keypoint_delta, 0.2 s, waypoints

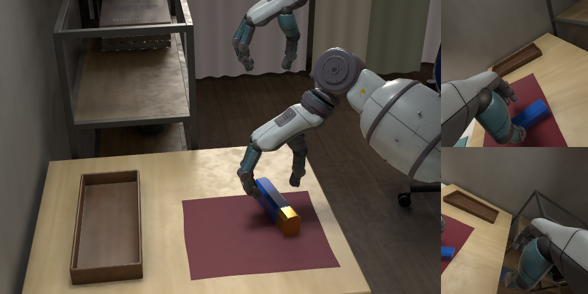R 94 520 1288, 0 100 0, -100 0 6, 60, tips 21 18 153, 30 98 155, 6 98 154. L 95 676 1047, 0 100 -1, 96 0 29, 64, tips 21 -16 153, 30 -100 155, 6 -100 154. Camera 757, -1 49 87, 100 2 0

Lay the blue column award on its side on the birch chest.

R500500500504501500495501500t500500500i500500500m500500500 L503511501500500500500500500t500500500i500501500m500501500
